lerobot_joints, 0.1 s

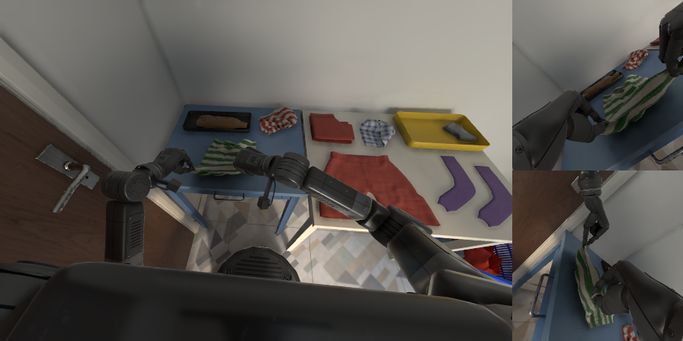R joints 40 23 -62 116 30 -54 4, 399 83 876, 33 22 -92, 32 89 33, 0, tips 11 43 122, 18 50 123, 6 45 63, -10 43 56, -22 41 51. L joints -8 15 15 134 31 -70 -2, 397 271 876, 32 -14 -94, -94 8 -33, 0, tips 15 -38 125, 17 -52 126, 6 -45 63, -10 -43 56, -22 -42 51. Torso joints 296. Base. Head 5 55. Camera 80 7 1373, 54 5 -84, 9 -100 0
{"right_j1.pos": 39.8, "right_j2.pos": 22.6, "right_j3.pos": -62.3, "right_j4.pos": 116.0, "right_j5.pos": 29.5, "right_j6.pos": -54.0, "right_j7.pos": 3.5, "right_grip.pos": 0, "right_thumb_x.pos": 10.6, "right_thumb_y.pos": 42.7, "right_thumb_z.pos": 122.0, "right_index_x.pos": 18.3, "right_index_y.pos": 50.0, "right_index_z.pos": 123.3, "right_middle_x.pos": 6.3, "right_middle_y.pos": 44.9, "right_middle_z.pos": 62.9, "right_ring_x.pos": -10.0, "right_ring_y.pos": 43.2, "right_ring_z.pos": 56.2, "right_little_x.pos": -21.8, "right_little_y.pos": 41.5, "right_little_z.pos": 51.0, "left_j1.pos": -8.4, "left_j2.pos": 15.3, "left_j3.pos": 15.2, "left_j4.pos": 134.1, "left_j5.pos": 31.2, "left_j6.pos": -69.7, "left_j7.pos": -1.9, "left_grip.pos": 0, "left_thumb_x.pos": 14.9, "left_thumb_y.pos": -38.3, "left_thumb_z.pos": 124.9, "left_index_x.pos": 16.6, "left_index_y.pos": -51.7, "left_index_z.pos": 125.7, "left_middle_x.pos": 6.4, "left_middle_y.pos": -44.8, "left_middle_z.pos": 62.8, "left_ring_x.pos": -10.2, "left_ring_y.pos": -43.0, "left_ring_z.pos": 55.9, "left_little_x.pos": -22.1, "left_little_y.pos": -42.1, "left_little_z.pos": 50.6, "t1.pos": 295.9, "forward.pos": 0.0, "left.pos": 0.0, "turn_left.pos": 0.0, "pan.pos": 5.0, "tilt.pos": 54.9}

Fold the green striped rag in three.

{"right_j1.pos": 38.1, "right_j2.pos": 21.8, "right_j3.pos": -62.4, "right_j4.pos": 116.0, "right_j5.pos": 26.8, "right_j6.pos": -55.7, "right_j7.pos": 5.6, "right_grip.pos": 0, "right_thumb_x.pos": 16.4, "right_thumb_y.pos": 53.1, "right_thumb_z.pos": 118.0, "right_index_x.pos": 18.6, "right_index_y.pos": 41.2, "right_index_z.pos": 119.4, "right_middle_x.pos": 6.3, "right_middle_y.pos": 44.9, "right_middle_z.pos": 63.0, "right_ring_x.pos": -10.1, "right_ring_y.pos": 43.3, "right_ring_z.pos": 56.1, "right_little_x.pos": -21.8, "right_little_y.pos": 41.9, "right_little_z.pos": 50.6, "left_j1.pos": -9.9, "left_j2.pos": 14.4, "left_j3.pos": 16.0, "left_j4.pos": 133.3, "left_j5.pos": 32.4, "left_j6.pos": -68.8, "left_j7.pos": -3.0, "left_grip.pos": 0, "left_thumb_x.pos": 20.2, "left_thumb_y.pos": -76.8, "left_thumb_z.pos": 104.2, "left_index_x.pos": 25.0, "left_index_y.pos": -15.1, "left_index_z.pos": 102.9, "left_middle_x.pos": 6.4, "left_middle_y.pos": -44.8, "left_middle_z.pos": 62.7, "left_ring_x.pos": -10.3, "left_ring_y.pos": -43.1, "left_ring_z.pos": 55.6, "left_little_x.pos": -21.4, "left_little_y.pos": -41.3, "left_little_z.pos": 51.3, "t1.pos": 296.0, "forward.pos": 0.0, "left.pos": 0.0, "turn_left.pos": 0.0, "pan.pos": 5.0, "tilt.pos": 54.8}
